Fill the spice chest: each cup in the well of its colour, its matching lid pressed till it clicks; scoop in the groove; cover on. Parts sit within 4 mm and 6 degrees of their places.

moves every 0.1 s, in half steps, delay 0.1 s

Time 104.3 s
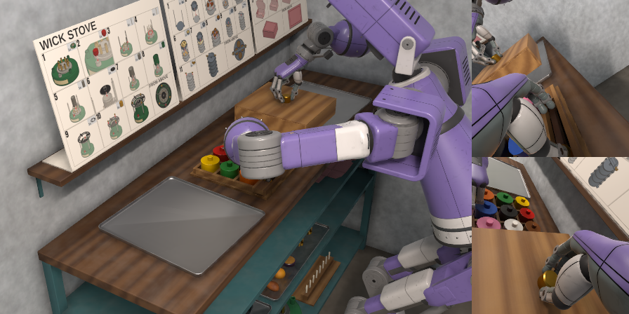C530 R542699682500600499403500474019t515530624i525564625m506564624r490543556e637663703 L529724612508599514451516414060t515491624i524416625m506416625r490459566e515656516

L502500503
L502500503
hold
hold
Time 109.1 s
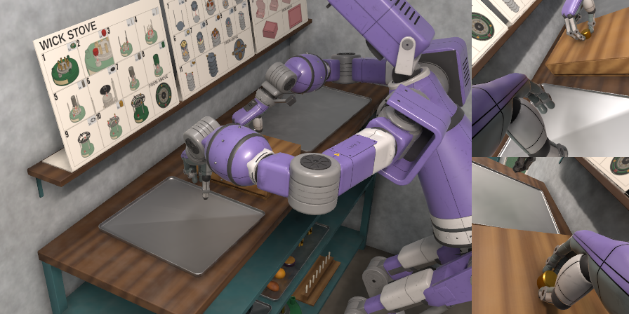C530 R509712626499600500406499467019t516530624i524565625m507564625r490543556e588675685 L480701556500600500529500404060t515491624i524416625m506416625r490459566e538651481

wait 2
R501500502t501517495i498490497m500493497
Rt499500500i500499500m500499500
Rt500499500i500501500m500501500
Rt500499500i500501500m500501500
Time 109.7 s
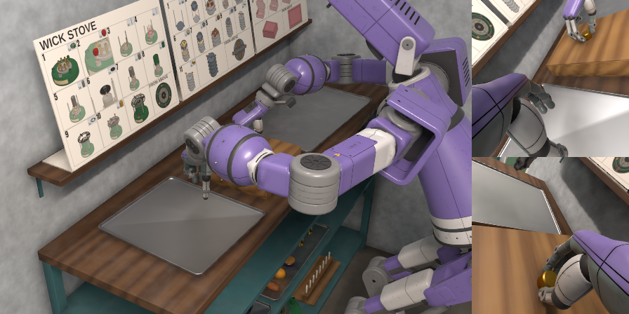C530 R509713626499600500406499467022t516529624i524566625m507565625r490543556e588675685 L480701556500600500529500404060t515491624i524416625m506416625r490459566e538651481

R500500500t500498500i500502500m500502500
R500496500t500498500i500502500m500503500
R500486500t500494500i499505500m500505500r500499504
R501474502t499496500r500497506
R512458511i500502500r500498508
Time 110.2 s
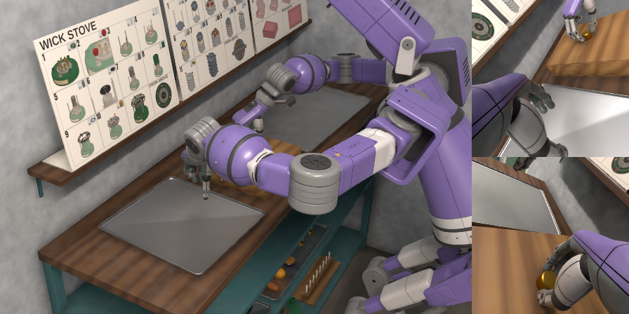C530 R509712626499600500406499467028t516526624i524569625m507569625r490543556e588674685 L480701556500600500529500404060t515491624i524416625m506416625r490459566e538651481

R524448525i500499500e521468524
R544450543500502500500r500500504e542466537
R559456562
R566464569501502497500r500500502
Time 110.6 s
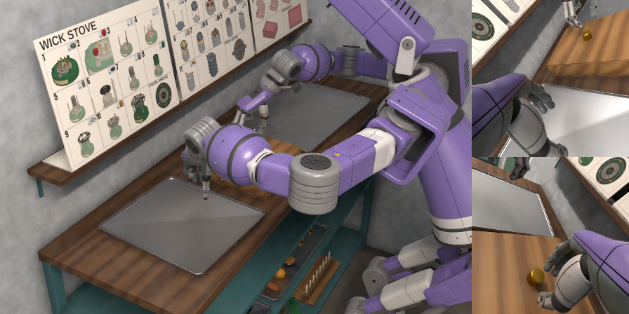C530 R514702631498600500405498468033t515523624i524571625m507571625r490540564e592669689 L480701556500600500529500404060t515491624i524416625m506416625r490459566e538651481

R569464569
R566468564501502497500
R559472559
R548476549499502498500
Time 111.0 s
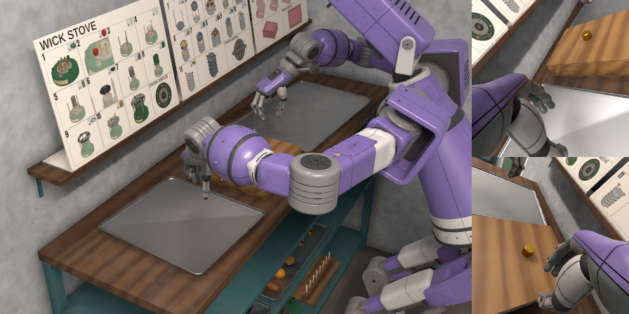C530 R528694646499600500405499469033t515523624i524570625m507571625r490540566e609665698 L480701556500600500529500404060t515491624i524416625m506416625r490459566e538651481

R536482538
R525488526
R517492518
R508496509
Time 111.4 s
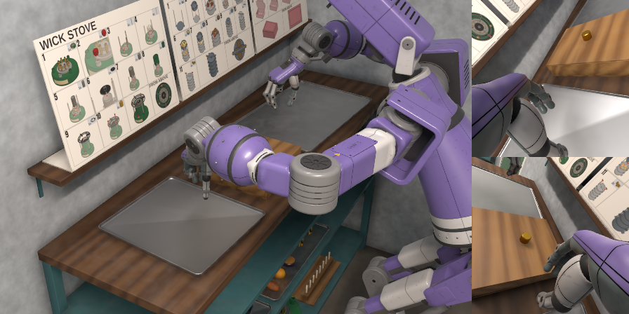C530 R536690654499600500405499470033t515523624i524570625m507571625r490540566e620663702 L480701556500600500529500404060t515491624i524416625m506416625r490459566e538651481

hold
hold
hold
hold
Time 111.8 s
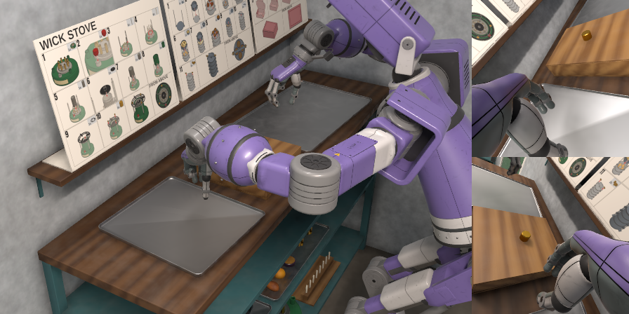C530 R538690655500600500405499470033t515523624i524570625m507571625r490540566e621663702 L480701556500600500529500404060t515491624i524416625m506416625r490459566e538651481

hold
hold
hold
hold
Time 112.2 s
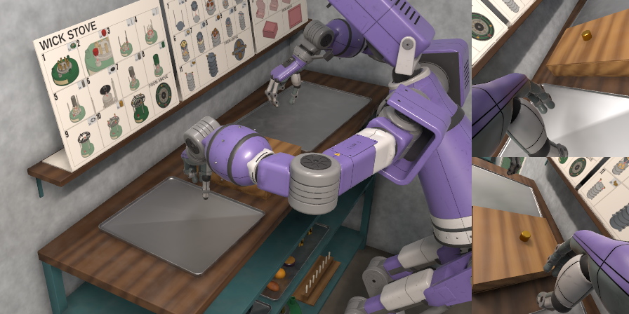C530 R538690655500600500405500470033t515523624i524570625m507571625r490540566e621663702 L480701556500600500529500404060t515491624i524416625m506416625r490459566e538651481

hold
hold
hold
hold
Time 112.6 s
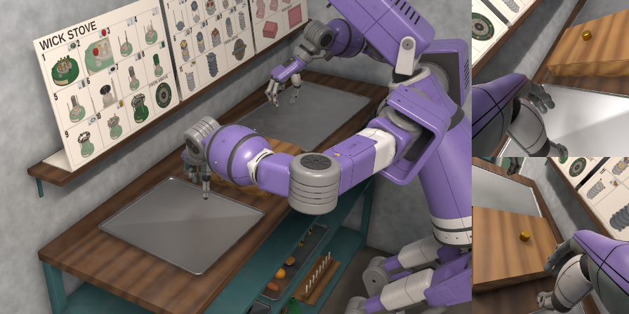C530 R538690655500600500405500470033t515523624i524570625m507571625r490540566e621663702 L480701556500600500529500404060t515491624i524416625m506416625r490459566e538651481

done
